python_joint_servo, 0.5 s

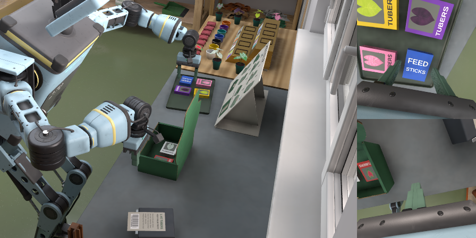R joints 116 48 -86 111 87 -92 65, 483 -216 132, 1 0 -100, -2 -100 0, 0. L joints 105 78 -91 77 90 -74 -89, 461 609 33, 0 0 -100, -100 -4 0, 71. Torso joints 360. Base. Camera 862 -1343 1108, -18 81 -55, 96 26 8
right.servo_j([2.017, 0.830, -1.500, 1.941, 1.515, -1.598, 1.126])
right.gripper.move(0.000)
left.servo_j([1.833, 1.363, -1.581, 1.344, 1.574, -1.293, -1.549])
left.gripper.move(0.071)
torso.move(0.360)
base.move(0.000, 0.000, 0.000)

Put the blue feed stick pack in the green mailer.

left.servo_j([1.810, 1.354, -1.585, 1.330, 1.576, -1.265, -1.553])
left.gripper.move(0.068)
